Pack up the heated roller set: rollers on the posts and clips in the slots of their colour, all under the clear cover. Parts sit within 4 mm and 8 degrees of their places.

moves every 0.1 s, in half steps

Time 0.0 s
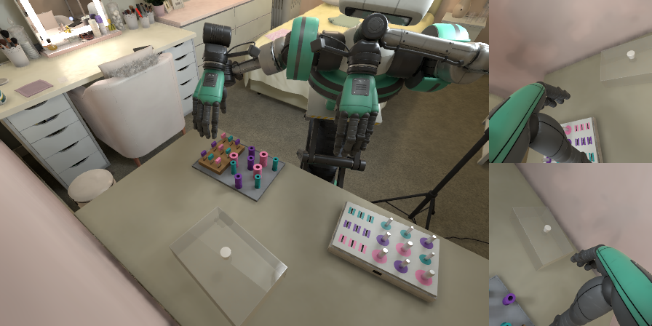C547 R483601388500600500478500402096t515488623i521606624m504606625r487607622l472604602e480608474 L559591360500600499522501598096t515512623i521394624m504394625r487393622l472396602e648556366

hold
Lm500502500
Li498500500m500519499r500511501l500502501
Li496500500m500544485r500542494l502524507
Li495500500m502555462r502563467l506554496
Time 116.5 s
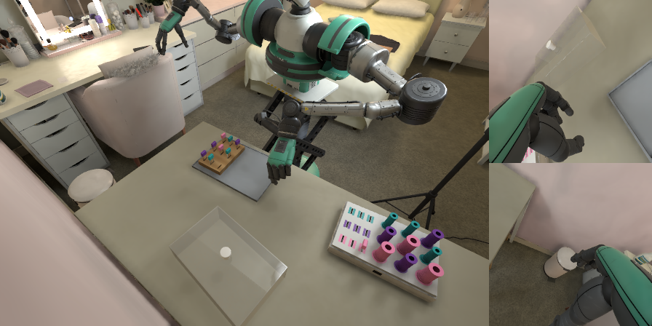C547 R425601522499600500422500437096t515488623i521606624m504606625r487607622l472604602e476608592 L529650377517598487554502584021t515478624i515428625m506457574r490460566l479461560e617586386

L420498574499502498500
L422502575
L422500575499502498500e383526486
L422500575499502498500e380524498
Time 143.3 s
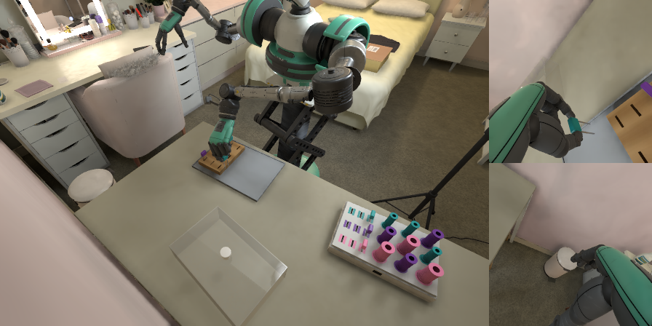C547 R425601522499600500422500437096t515488623i521606624m504606625r487607622l472604602e476608592 L485648399519597486557501583010t515471624i516437625m507456566r490460558l479460552e558577386

L585494435499498502500e602488466
L586496437e607494473
L586494439m500499498r499499499l500499499e608496483
L589496442e610502492
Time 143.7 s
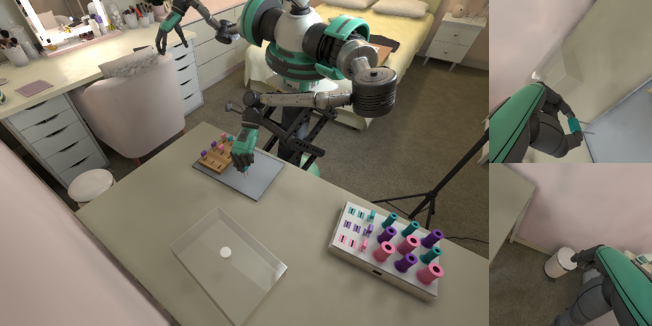C547 R424601522500600500422500437096t515488623i521606624m504606625r487607622l472604602e476608592 L501648387518597486556502583010t515471624i516437625m507456564r490459557l479459551e581576380

L592494444500498500500e617504501
L593496448501498502500t502487496r500499499e618506511
L592496450
L592494452
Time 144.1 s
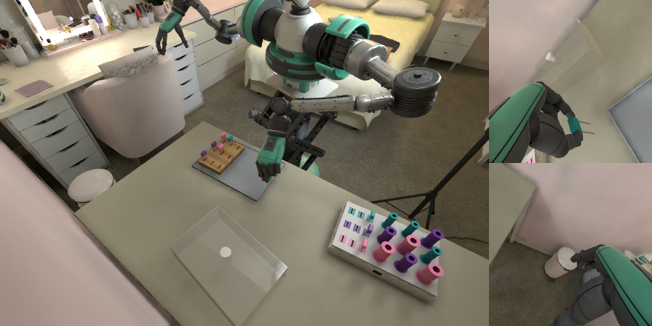C547 R425601522500600500422500437096t515488623i521606624m504606625r487607622l472604602e476608592 L523646374517598486555503583010t516471624i516436625m507455562r490458556l478459551e607577382

L597494453500498500500
L598494457
L598494458499498502500
L599496460
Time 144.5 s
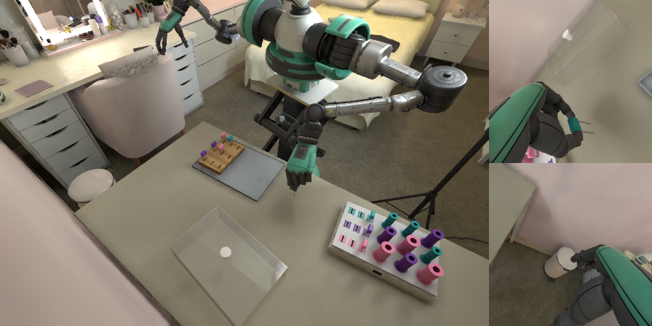C547 R425601522500600500422500437096t515488623i521606624m504606625r487607622l472604602e476608592 L545645364516598485554504584010t516471624i516436625m507455562r490457556l478459551e632583395

L600496464
L601496466501500502500e578524594
L601494468e568522595
L602494470500498500500e556518592
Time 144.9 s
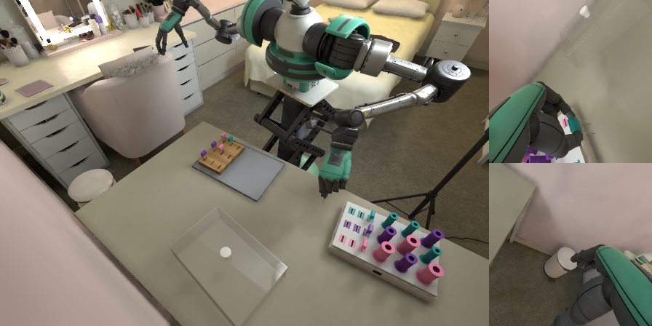C547 R425601522500600500422500437096t515488623i521606624m504606625r487607622l472604602e476608592 L567644357515598485554504584010t516471624i516436625m507455562r490457556l478459551e650588415

L602496472500498500500
L601496474
L597500476499498502500
L585506477e517498558
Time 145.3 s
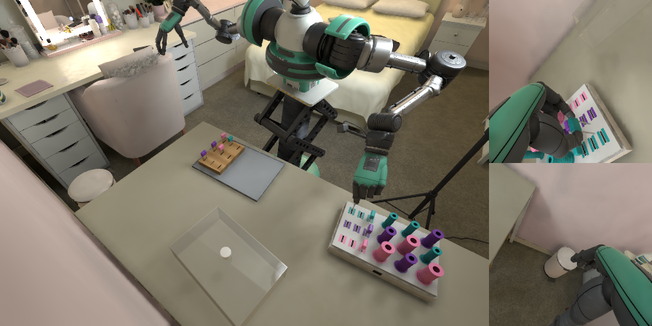C547 R425601522500600500422500437096t515488623i521606624m504606625r487607622l472604602e476608592 L588644351514598485553505585010t516471624i516436625m507455562r490457556l478459551e658588433

L558520485e508502533
L529530493e501504512
L510524497
L501510498
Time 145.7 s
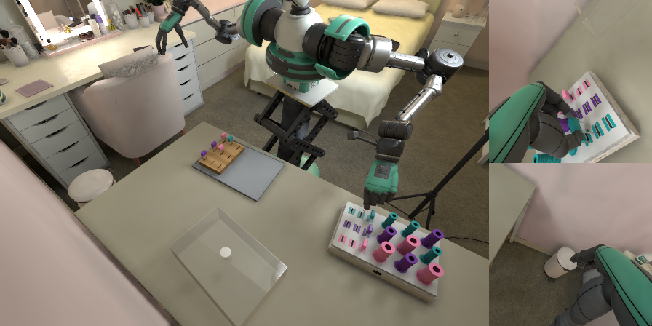C547 R425601522499600500422500437096t515488623i521606624m504606625r487607622l472604602e476608592 L594649349514598485553505585010t516471624i516436625m507455562r490457556l478459551e659588437

hold
hold
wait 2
L499504504502502499500
L498508507502504499500
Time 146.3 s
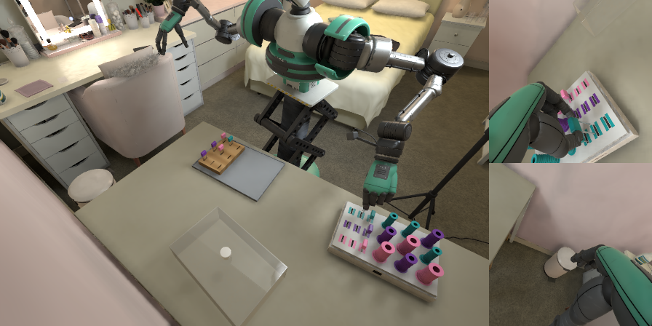C547 R425601522499600500422500437096t515488623i521606624m504606625r487607622l472604602e476608592 L594650350514598486554505584010t516471624i516436625m507455562r490457556l478459551e659588437

L499510504
L500512500
L503512497
L505512494
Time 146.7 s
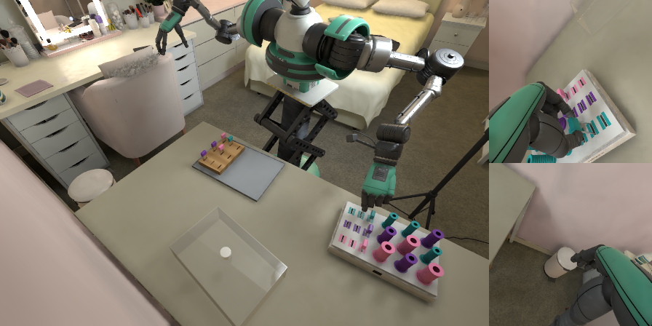C547 R425601522499600500422500437096t515488623i521606624m504606625r487607622l472604602e476608592 L594652350514598486554505584010t516471624i516436625m507455562r490457556l478459551e659588436

L503510495
L501508498
hold
L500502500
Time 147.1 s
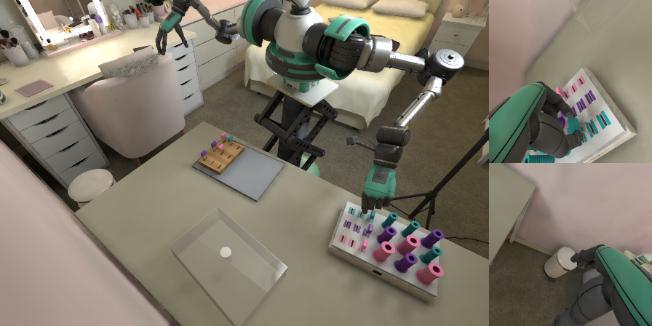C547 R425601522499600500422500437096t515488623i521606624m504606625r487607622l472604602e476608592 L594654349514598485554505584010t516471624i516436625m507455562r490457556l478459551e659588436

hold
hold
L501510502
L499522502
L498524501e500512500
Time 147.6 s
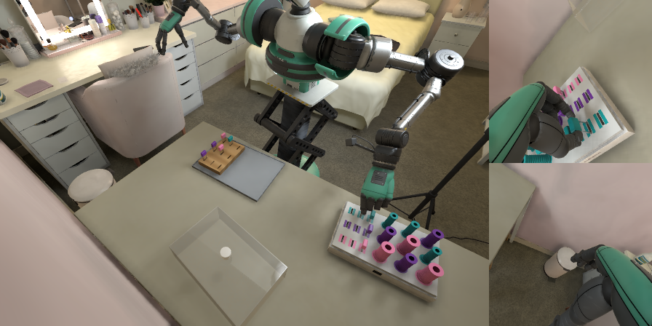C547 R425601522499600500422500437096t515488623i521606624m504606625r487607622l472604602e476608592 L594656349514598486554505584010t516471624i516436625m507455562r490457556l478459551e659589435

L500520500
L500512500
hold
hold
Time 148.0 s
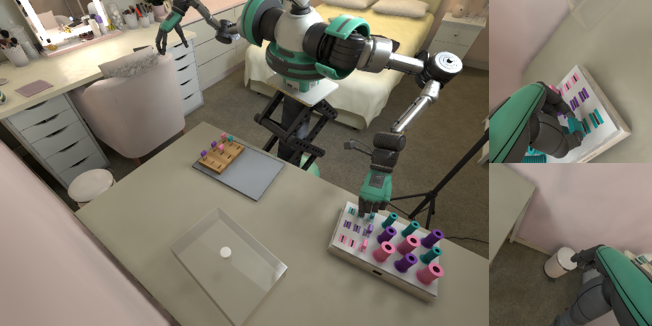C547 R425601522499600500422500437096t515488623i521606624m504606625r487607622l472604602e476608592 L594659349514598485555505584010t516471624i516437625m507455562r490457556l478459551e658590435

hold
L502500499t500490498i501510497
Lt500497499i500503499
Lt500501500i500499500
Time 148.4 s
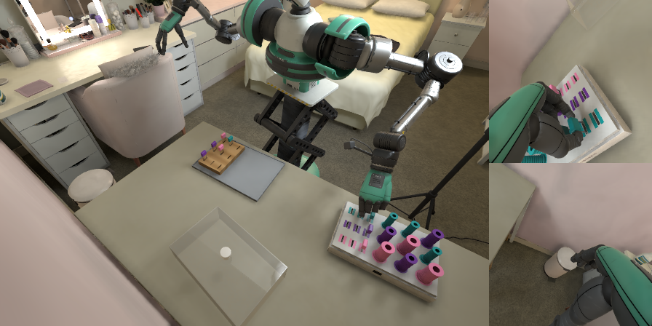C547 R425601522499600500422500437096t515488623i521606624m504606625r487607622l472604602e476608592 L594659349514598485555505584011t515472624i515436625m507455562r490457556l478459551e658590435

L500496500t500501500i500499500
L498476501t500502500i500498500
L490456503t500502500i500498500
L465456510t500505500i500495500m500500502r500501501l500501501
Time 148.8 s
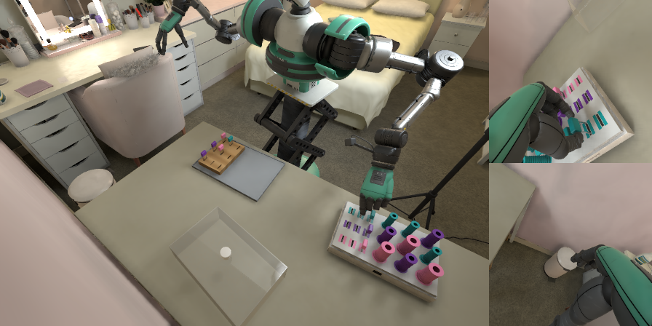C547 R425601522499600500422500437096t515488623i521606624m504606625r487607622l472604602e476608592 L594656349514598485554505584014t515474624i515434625m507455562r490457556l478459551e659589435

L437468519t500504500i500495500m500501506r500503503e489508470
L412484526499502498500m500502507r500502506l500501504e483514451
L398496530m499501507l500501504e475508430
L395498531499500498500i500499500m499500506l501501506e463500417
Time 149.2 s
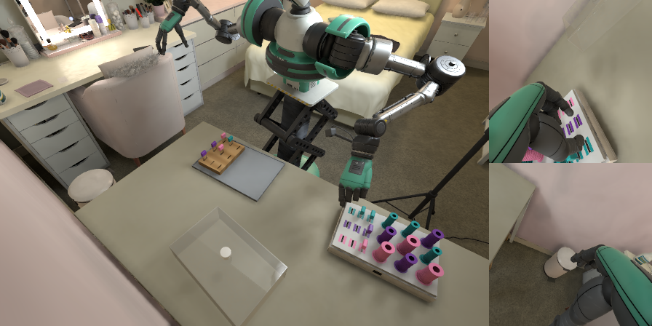C547 R425601522499600500422500437096t515488623i521606624m504606625r487607622l472604602e476608592 L576650355514598485555505583019t515478624i515429625m507457570r490460561l478460554e655590426

L395500533501500498500r500500502e452496408
L396498535r500500502l501501504e440486403
L397498539499500498500m500500501r500500502l500500502
L400500544r500500502
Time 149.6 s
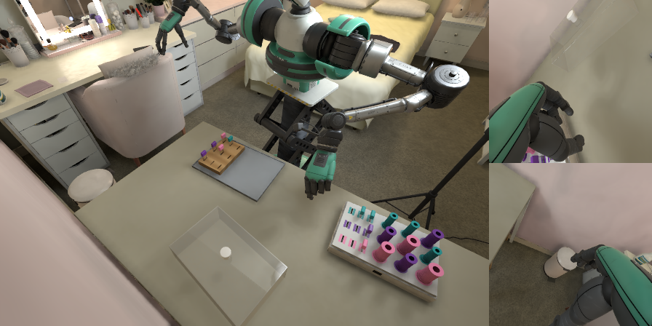C547 R425601522499600500422500437096t515488623i521606624m504606625r487607622l472604602e476608592 L553650363516598486555503583020t515478624i515428625m506457573r490460564l479461559e642587404

L399498546r500500502
L400500550499502498500
L404500556
L407500559
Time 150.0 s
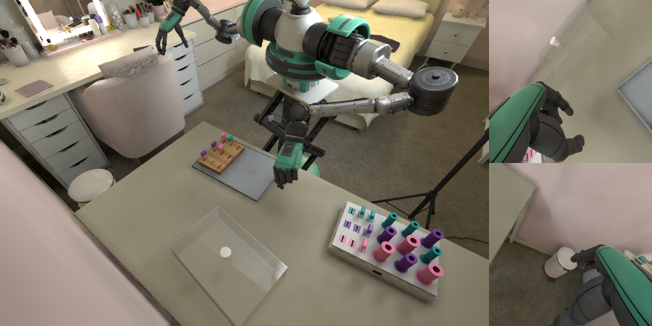C547 R425601522499600500422500437096t515488623i521606624m504606625r487607622l472604602e476608592 L532650374517597485556503583020t515478624i515428625m506457573r490460566l478461559e619579387

L407498561502500499500
L409498565m500499501
L412498568499502498500
L415500571e376490495
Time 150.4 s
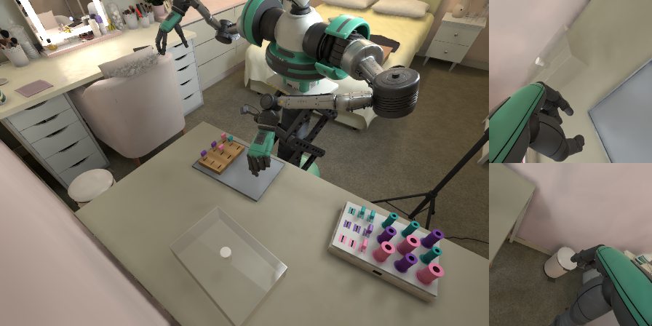C547 R425601522499600500422500437096t515488623i521606624m504606625r487607622l472604602e476608592 L512650388518597486556502583020t515478624i515428625m506456574r490460566l478461559e591576380

L418500574e376494510
L421498578e386500517
L424498581502502499500e388500529
L426500582501502498500e389496539
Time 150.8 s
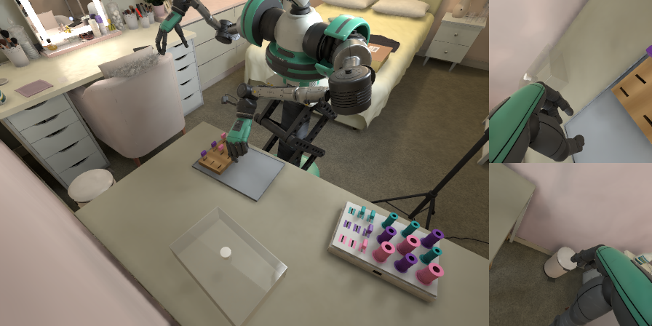C547 R425601522499600500422500437096t515488623i521606624m504606625r487607622l472604602e476608592 L495650405519597486556501583021t515478624i515428625m506456574r490460566l478461559e565576384

L426498582e398500545
L428500582e406510551
L435506576e416514554
L453518553500500500500
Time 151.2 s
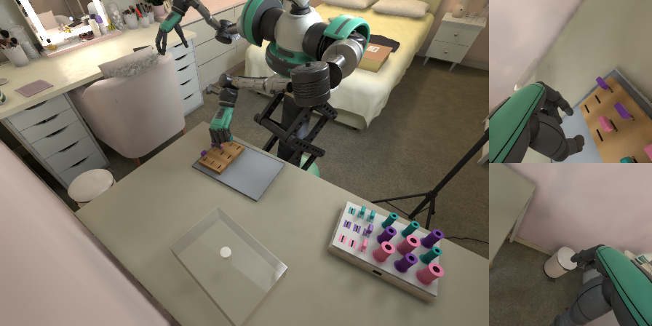C547 R424601522499600500422500437096t515488623i521606624m504606625r487607622l472604602e476608592 L481650421520597486557500582021t515478624i515428625m506456574r490460566l478461559e544577395

L474526531
L489520512
L499506502
hold
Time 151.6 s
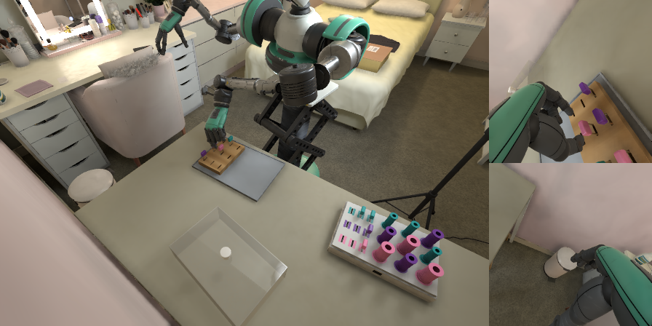C547 R424601522499600500422500437096t515488623i521606624m504606625r487607622l472604602e476608592 L475654427520597486556500583021t515478624i515428625m506456574r490460566l478461559e539580398

hold
L500512500
L501526502
L502530501
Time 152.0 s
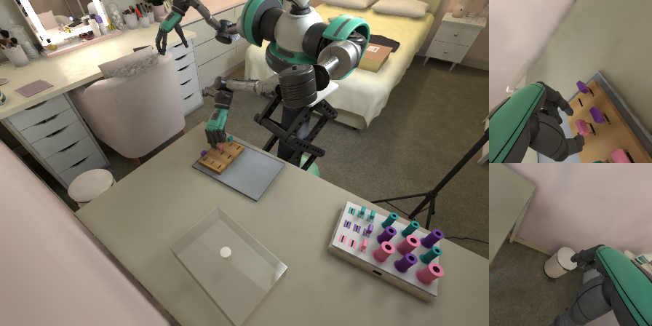C547 R425601522499600500422500437096t515488623i521606624m504606625r487607622l472604602e476608592 L476657427520597486556500583021t515478624i515428625m506456574r490460566l478461559e539581399

L502524499
L500514500
hold
hold
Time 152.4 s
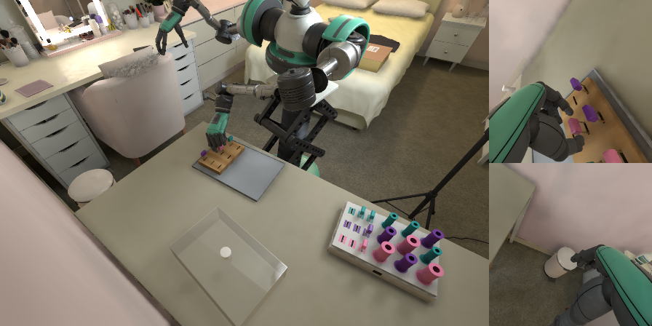C547 R424601522499600500422500437096t515488623i521606624m504606625r487607622l472604602e476608592 L476661427520597486557500582021t515478624i515428625m506456574r490460566l478461559e538583399

hold
Lt500496500i500505500
hold
hold
Lt500497500i500505500
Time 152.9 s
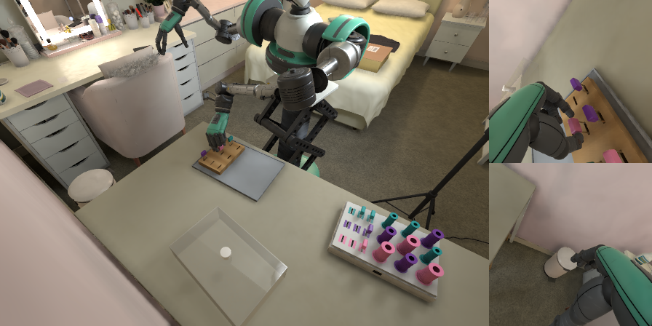C547 R425601522499600500422500437096t515488623i521606624m504606625r487607622l472604602e476608592 L476661427520597486557500582015t515474624i515432625m506456574r490460566l478461559e538583399

Li500505500
Lt500497500i500505500
Lt499500500i500503500
Lt500496499i500505498m500500499
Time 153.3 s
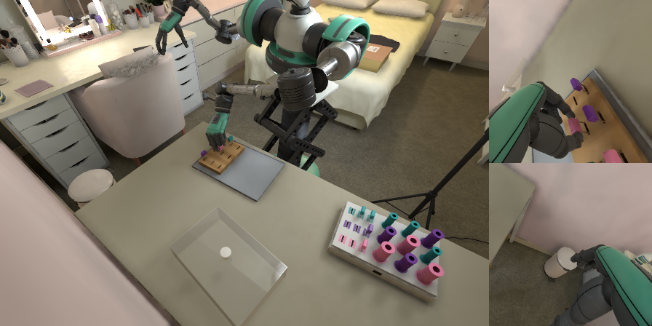C547 R425601522499600500422500437096t515488623i521606624m504606625r487607622l472604602e476608592 L476661427520597486557500582012t515473624i515436626m506456574r490460566l478461559e538583399

Lt500491498i501510497m500500497r500500497l501500498
Lt501486497i502513496
L500488500t501486496m500500497r500500497l501500497
L500466500t502485496i502512496m500500497r500500497
